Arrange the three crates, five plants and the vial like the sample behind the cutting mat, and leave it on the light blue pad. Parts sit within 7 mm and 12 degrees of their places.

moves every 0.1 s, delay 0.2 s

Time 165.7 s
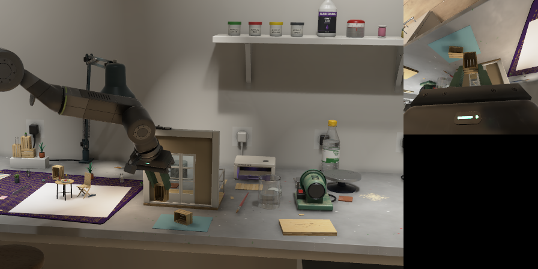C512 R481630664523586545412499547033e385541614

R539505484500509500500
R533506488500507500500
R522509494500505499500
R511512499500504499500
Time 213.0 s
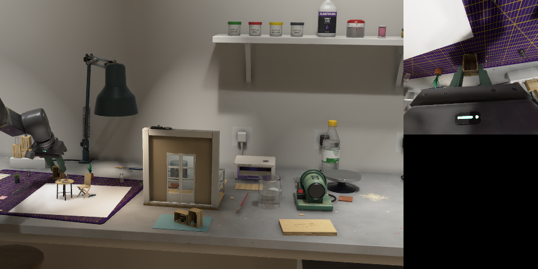C512 R378649776519587546407500537033e349559667

R501478492
R505475485
R510475477500501500500
R517477468501502500500
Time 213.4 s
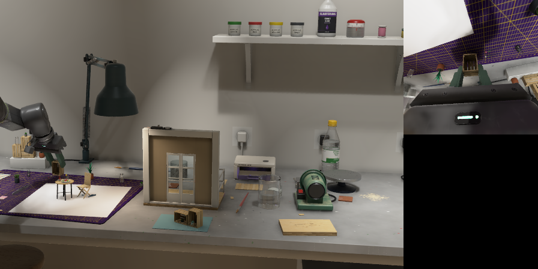C512 R378643774519587546407500537033e349556664

R522480461501503500500
R526482457500503500500
R527483455500503500500
R527485454500504500500
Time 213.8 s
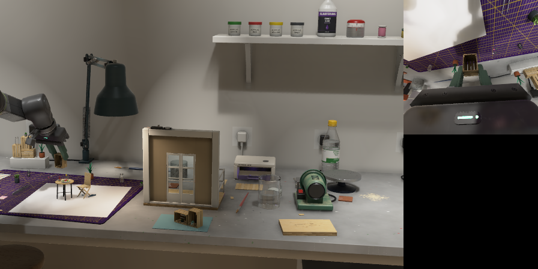C512 R384634761520586547408500539033e352548651

R527486454500504500500
R527488454500503500500
R528490454500503500500
R529494453500503499500
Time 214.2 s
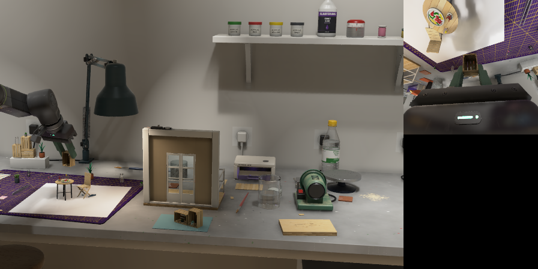C512 R396627741522586546410500544033e354540635

R529497453500504499500
R530500454501504499500
R531502455501503499500
R532504456500503500500
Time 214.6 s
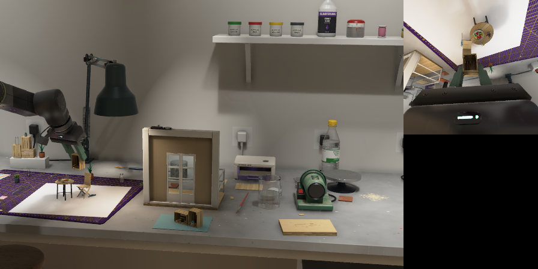C512 R408624721525585546412500548033e355536620

R533505457500503500500
R535505460500503499500
R538504462500503499500
R541503464500503500500
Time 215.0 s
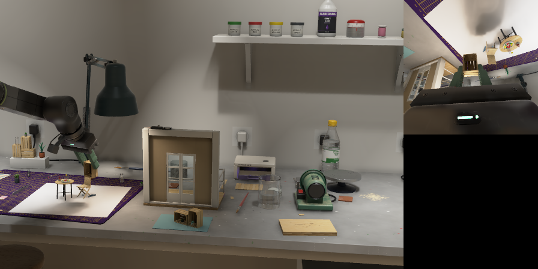C512 R422626702527585546414499552033e355534611

R543502467500503500500
R545502471
R547501474499502500500
R549500477499503500500
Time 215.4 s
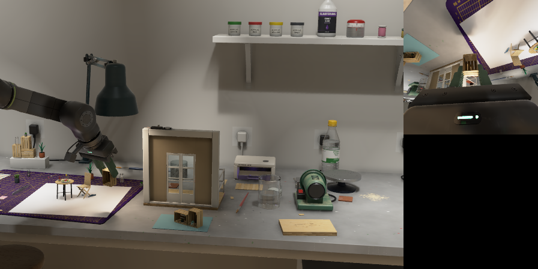C512 R440628686529584545417499555033e359534609

R550500480499503500500
R550501484499503500500
R548501487498503500500
R545500490498503500500
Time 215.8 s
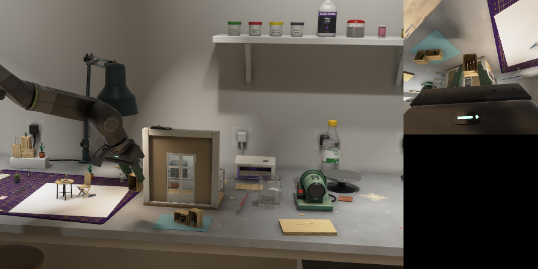C512 R461628676530585543418499558033e369536613

R541500492499502500500
R533503494499502500500
R526506495
R519509497500501500500
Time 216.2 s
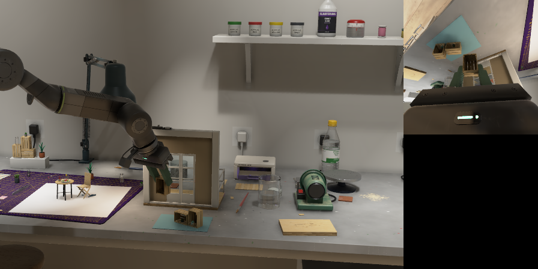C512 R482629671531586540421500561033e383541618

R514512497
R509512497
R506511497
R505509498
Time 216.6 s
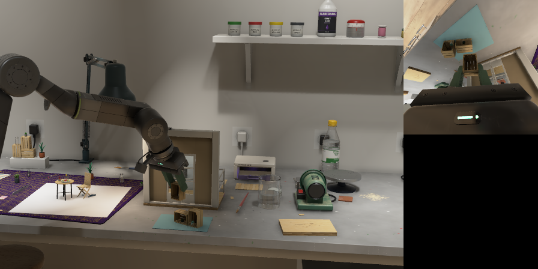C512 R491633669531587540422500562033e391545620

R503507499
R501504499
R500502499
hold
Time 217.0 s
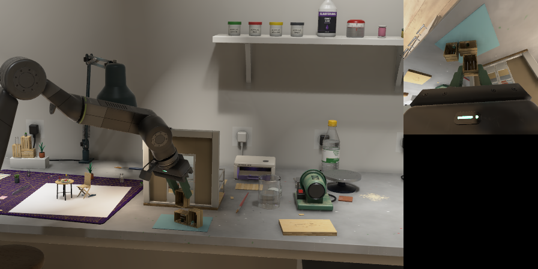C512 R494637668531586540422500562033e395547621

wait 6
R499499500
hold
hold
R500500499
R501501498
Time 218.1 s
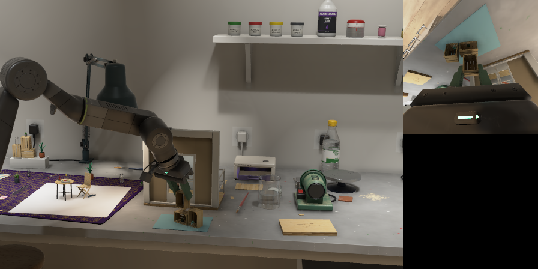C512 R494638668531586540422500562033e395547621

R502503497
R503504497
R503504497
R501503498
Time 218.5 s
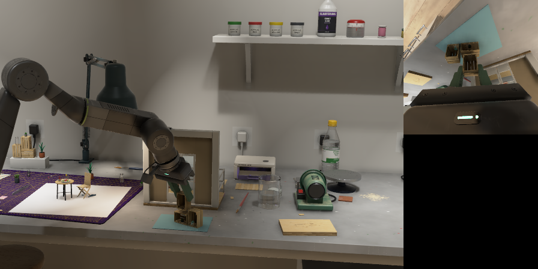C512 R495639667531586540422500562033e396547621

R500502499
R499502499
hold
R499500500500500500509
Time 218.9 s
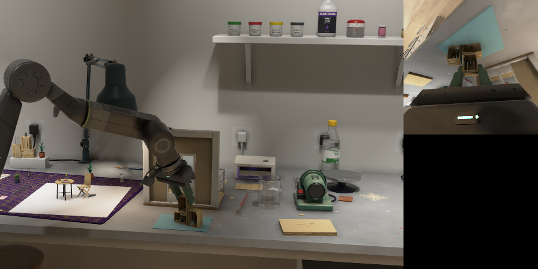C512 R496641667531586540422500562033e397548621

hold
hold
hold
hold
hold
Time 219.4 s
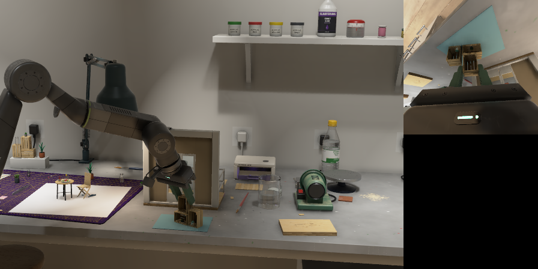C512 R496641667531586539422500562042e397548621

hold
R499499499
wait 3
R498496498
R496491496
R494485494
R491480492
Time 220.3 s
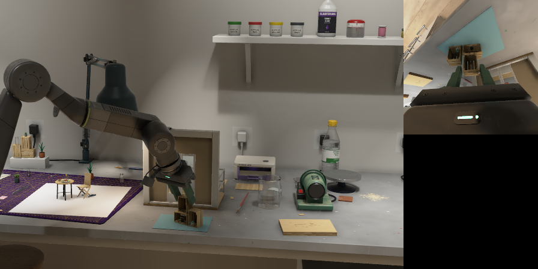C512 R495640666531586540422500562042e397548621

R484478493500499500500
R476480496
R466486503499497500500
R457493510499495500500
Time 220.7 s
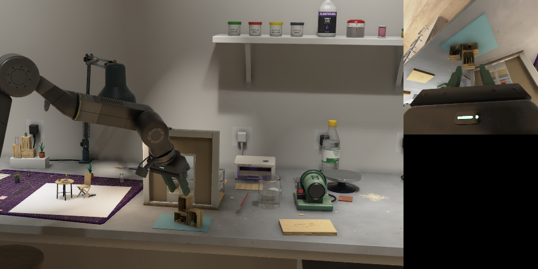C512 R491633664531586540421500562042e391544618

R451498516499495501500
R448500518500495501500
R447500520500494501500
R447500521499494501497
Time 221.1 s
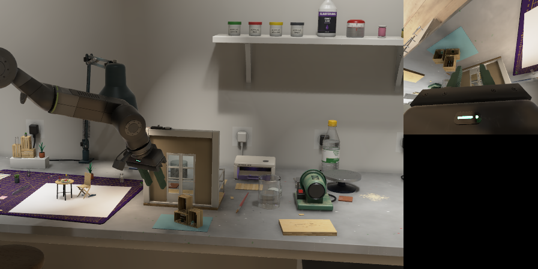C512 R471630669528587541417500556042e378539615

R449501523499494501500
R450501525499494501494
R451501527499493501500
R451501529499493501497
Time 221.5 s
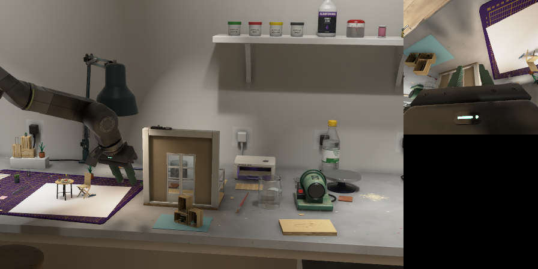C512 R449630679524588542413500549036e366536612

R452501530499494501500
R453500531499494501497
R454500532499494501500
R455500532499493501500
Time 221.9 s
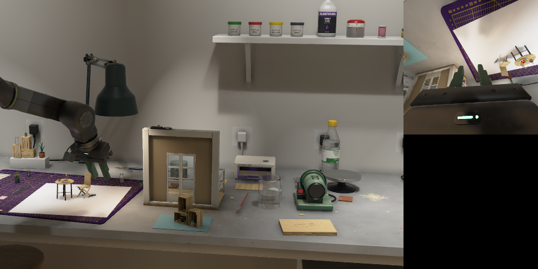C512 R428631692519589542409500540030e359534611

R455500533499493501500
R455500533499494501500
R455500533498494501500
R455501534498493501500
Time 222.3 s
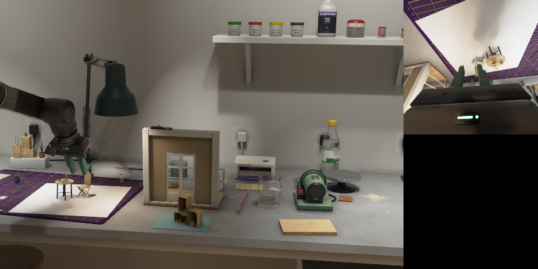C512 R408631706514590542405500532030e356535613

R455502534498493501500
R456502533498493501500
R456503533498493501500
R456504533497494501500
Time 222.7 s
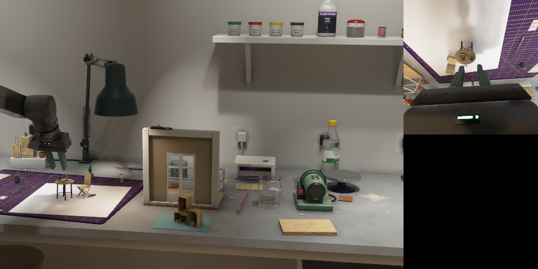C512 R391632719510591540403500524030e353536621

R456505534496494501500
R456505533495493501500
R457505532495493501500
R459505531495494501500
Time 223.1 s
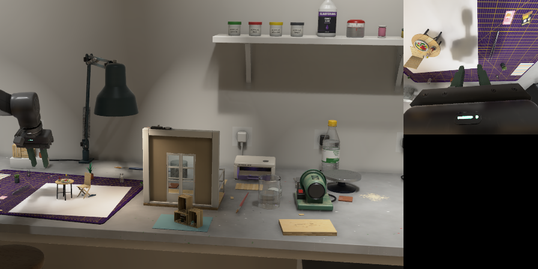C512 R370634736505594534401500513030e350539632

R462505528495494501500
R466504525495494500500
R472504521495495500500
R477506517496496501500
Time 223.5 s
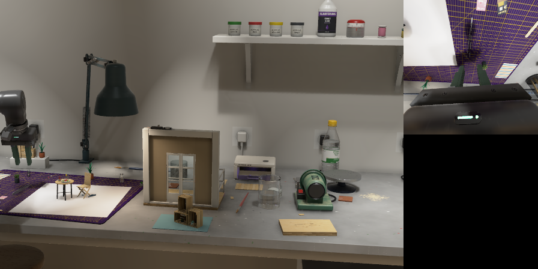C512 R352636750501596527400500503030e344545647

R484508513498498501500
R490510509499499500500
R496512505499499500500
R499513503
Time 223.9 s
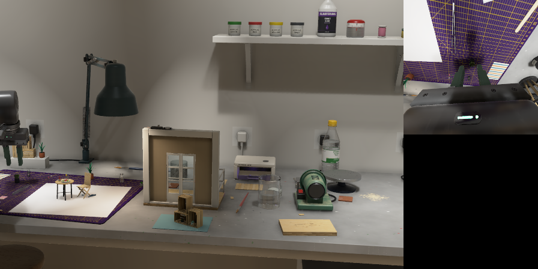C512 R343640757500598521400500499030e340551656

R501511502
R501508501
R500504500
R500502500
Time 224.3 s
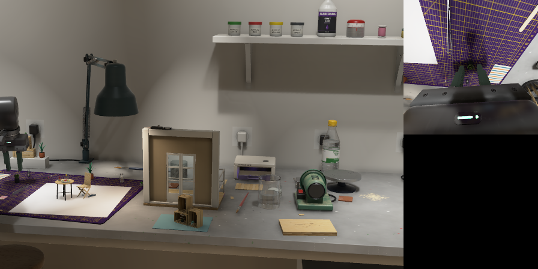C512 R343645759500598521400500498030e339554660

hold
hold
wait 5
R502500498
hold
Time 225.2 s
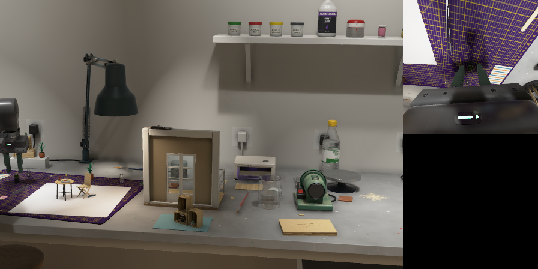C512 R343646759500598521400500498030e339555661

R501499499
hold
hold
R500502500
R500506502
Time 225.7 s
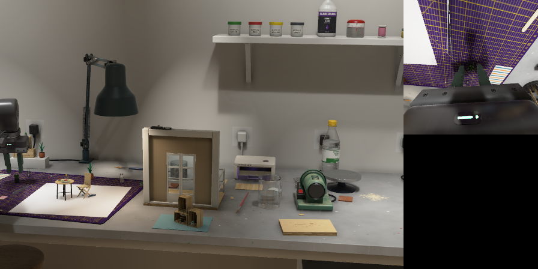C512 R343646759500598521400500498030e339555661

R500509503
R501510503
R501507502
R500503501
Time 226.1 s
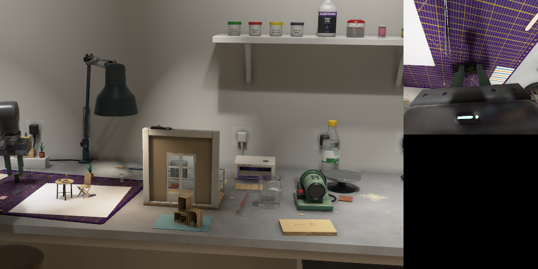C512 R343650760500598521400500498030e339556662

hold
R500500499
R501499499500500500497
R501499499500500500496
hold
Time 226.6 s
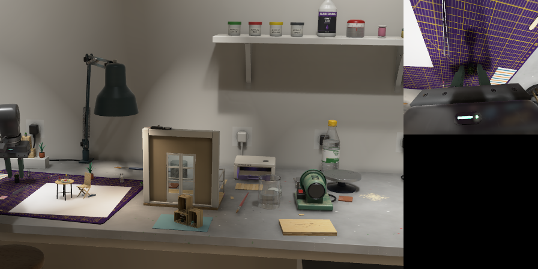C512 R343651761500598521400500498030e339557664

hold
R500499499500500500497
hold
R500499499501500500497
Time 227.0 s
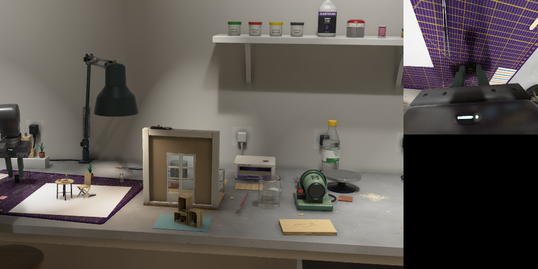C512 R343651761500598521400500498026e339557664

hold
R500499499500500500497
hold
hold
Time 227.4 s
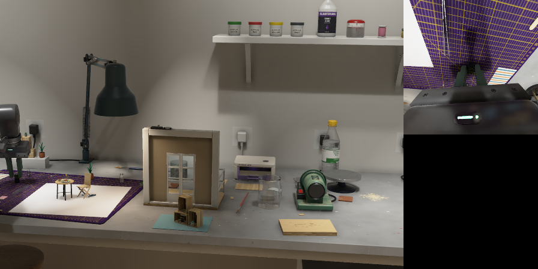C512 R343651761500598521400500498018e339557664

hold
R501496499
R501491497
R503484494
R506480491501501500500
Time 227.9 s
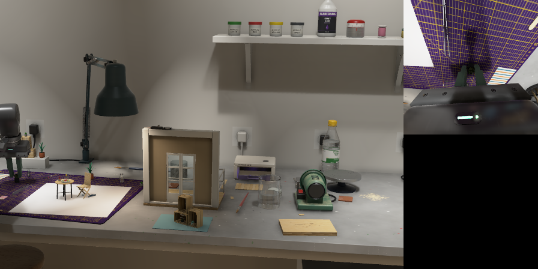C512 R343650761500598521400500498018e339557664

R515478485503503500500
R523478479505504500500
R532480473506505500500
R538483469506506500500
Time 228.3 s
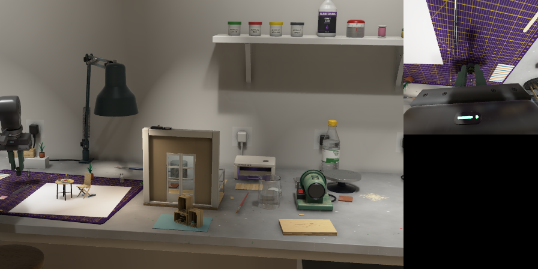C512 R347642756500597524400500501018e340552658

R541484467506506500500
R541485467506506499500
R541486467506506499500
R542486467505507499500
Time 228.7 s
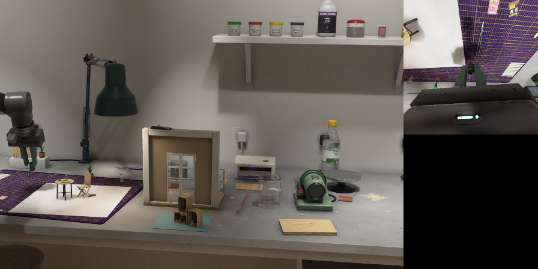C512 R364635743503594533400500509018e347543642

R542487467504507499500
R542488467503506499500
R542490467503506499500
R542493467503506499500
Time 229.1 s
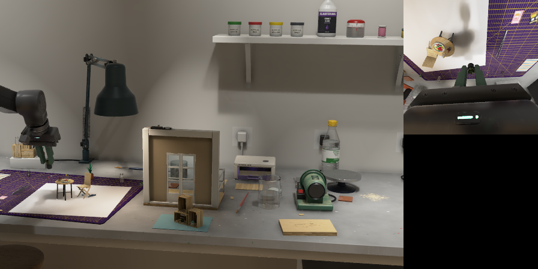C512 R382629728507592539402500519018e351537627

R543496466502506499500
R543499466502506499500
R543501467502507499500
R543503467502507499500
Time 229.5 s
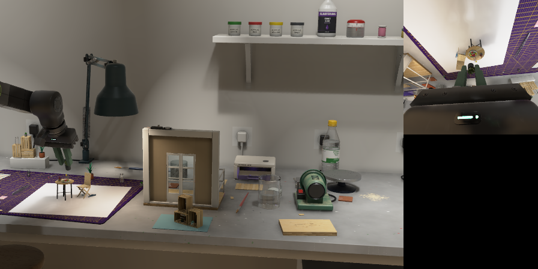C512 R398627715511590542404500526018e354535616

R543505467502506499500
R542506467501506499500
R543506467501506499500
R543506467502506498500
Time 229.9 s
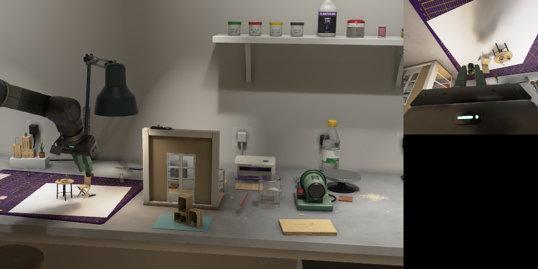C512 R417628701516588544406499535018e356534611

R543506467502506498500
R542506467502506499500
R542506468502506499500
R543506468502506498500
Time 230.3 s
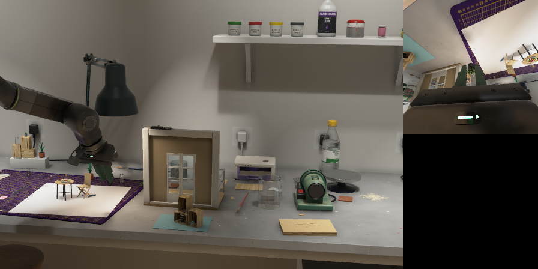C512 R438631685522587545410500544018e360534610

R543506468502506498500
R542506468502506498500
R541506469502506498500
R539506470502506498500
